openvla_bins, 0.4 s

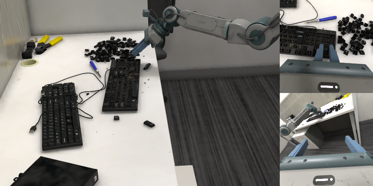R 613 -487 2109, -83 50 -24, -30 -4 95, 110. L -18 -165 1849, -71 63 31, -1 -46 89, 16. Camera 1519, -4 -89 -46

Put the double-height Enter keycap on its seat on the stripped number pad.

128 128 128 128 128 128 255 129 132 137 129 131 128 29
